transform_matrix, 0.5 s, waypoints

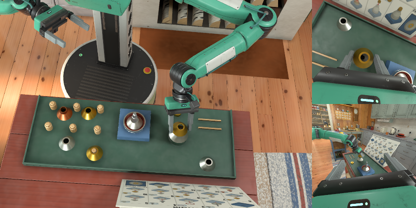R 408 39 317, 35 93 -7, 91 -32 25, 110. L 538 450 92, 50 16 -85, 39 -92 5, 57. Base. Camera 1094 403 1233, -48 -5 -88, -22 97 7
right matrix: -0.212 0.912 0.351 0.408 0.154 -0.323 0.934 0.039 0.965 0.252 -0.072 0.317; gripper: 0.110
left matrix: 0.771 0.387 0.505 0.538 0.356 -0.920 0.162 0.450 0.528 0.055 -0.848 0.092; gripper: 0.057
base: 0.000 0.000 0.000

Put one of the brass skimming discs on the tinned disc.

right matrix: -0.211 0.912 0.351 0.408 0.154 -0.323 0.934 0.039 0.965 0.251 -0.073 0.317
left matrix: 0.824 -0.041 0.564 0.537 -0.029 -0.999 -0.030 0.307 0.565 0.009 -0.825 0.153; gripper: 0.048
